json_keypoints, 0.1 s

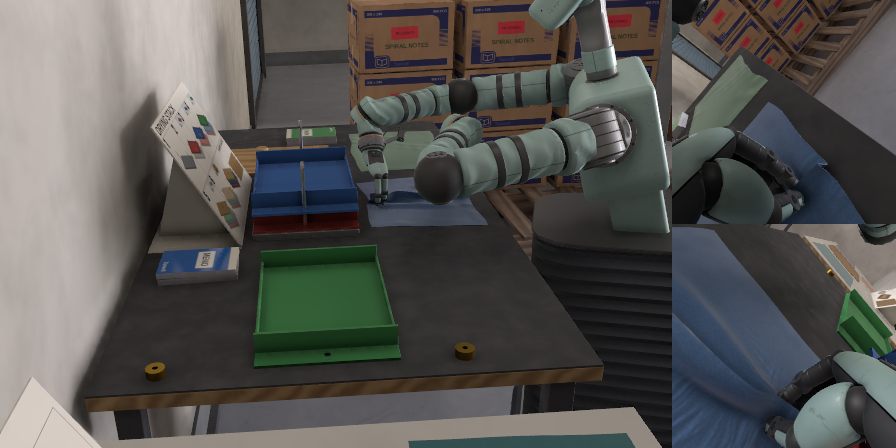R 557 73 831, 0 0 -100, -34 94 1, 0, tips 14 37 101, 18 48 104, 4 51 104. L 393 6 832, 0 -1 -100, -34 94 -1, 0, tips 14 -38 102, 18 -49 105, 4 -47 104. Base. Camera 194 1610 1444, 27 -88 -39, -96 -28 -3
{"right": {"points": [556.9, 72.8, 951.4, 559.9, 63.9, 831.3, 553.2, 82.7, 831.4], "thumb": [13.6, 37.5, 101.5], "index": [17.5, 48.2, 104.1], "middle": [4.0, 50.9, 104.0]}, "left": {"points": [392.4, 7.2, 952.3, 389.6, 15.4, 832.2, 396.3, -3.5, 832.4], "thumb": [14.1, -38.5, 101.7], "index": [18.2, -49.1, 105.1], "middle": [3.8, -47.0, 103.9]}, "base": [0.0, 0.0, 0.000]}

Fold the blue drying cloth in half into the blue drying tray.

{"right": {"points": [557.6, 72.0, 950.3, 560.7, 62.4, 830.3, 553.9, 81.2, 830.3], "thumb": [16.5, 60.4, 88.4], "index": [16.5, 28.2, 95.1], "middle": [4.1, 43.7, 100.8]}, "left": {"points": [391.9, 7.5, 951.5, 388.7, 16.6, 831.4, 395.4, -2.3, 831.5], "thumb": [17.1, -62.0, 88.2], "index": [16.0, -27.3, 94.9], "middle": [3.8, -39.1, 99.9]}, "base": [0.0, 0.1, 0.000]}
